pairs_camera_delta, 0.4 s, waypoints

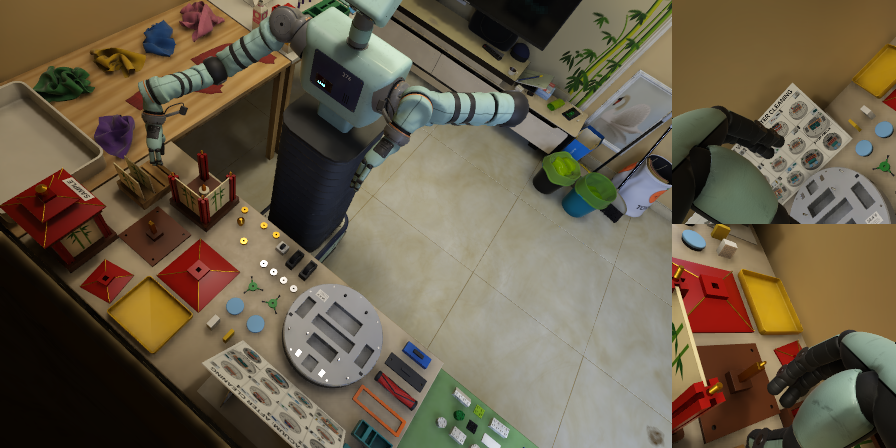R -555 -211 1250, -20 49 85, -5 86 -50, 28, tips 13 19 105, 20 60 106, 5 60 105. L 73 -124 992, -23 49 84, 58 -63 52, 81, tips 13 10 103, 18 -89 104, 3 -90 105. Base. Camera 1320, 22 -48 -85

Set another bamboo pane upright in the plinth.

R: position x=-78 y=-11 z=+15 rotation rx=-5.1 ry=+11.3 rz=+21.7 grip=+1 thumb thumb_x=+0 thumb_y=+0 thumb_z=+0 index index_x=+0 index_y=-1 index_z=+0 middle middle_x=+0 middle_y=+0 middle_z=+0 | L: position x=+0 y=+0 z=+0 rotation rx=-0.1 ry=+0.0 rz=-0.1
